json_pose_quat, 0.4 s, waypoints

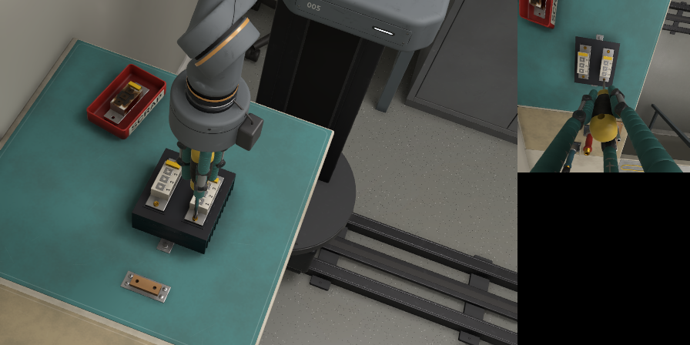R 570 -76 1034, 0 0 -100, -78 63 0, 28. Base. Camera 1113 78 1915, -55 -7 -83, -33 93 14
{"arm": {"position": [0.570, -0.076, 1.034], "rotation": [0.002, 0.433, -0.902, 0.001], "gripper": 0.028}, "base": [0.000, 0.000, 0.000]}

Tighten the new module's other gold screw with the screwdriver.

{"arm": {"position": [0.569, -0.078, 1.032], "rotation": [0.004, 0.014, -1.000, 0.004], "gripper": 0.020}, "base": [0.000, 0.001, 0.000]}
